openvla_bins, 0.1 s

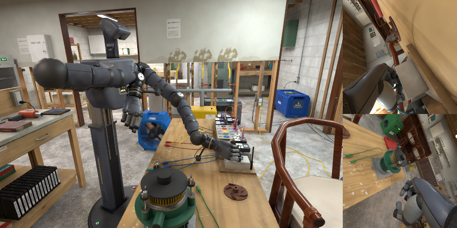R -157 69 741, -29 94 17, 34 27 -90, 7, tips 18 31 107, 18 64 108, 7 43 74, -10 40 66, -21 39 60. L 332 197 895, 96 16 23, -18 -28 94, 0, tips 16 -36 106, 18 -57 109, 7 -45 62, -10 -43 56, -22 -42 51. Base. Camera 532, -3 -95 -30

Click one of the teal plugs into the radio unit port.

128 128 128 128 128 128 20 128 128 128 128 128 128 128 128 128 128 128 128 128 128 128 123 119 125 128 128 128 10 128 129 128 128 127 128 128 128 128 128 128 128 128 128 128 128 128 128
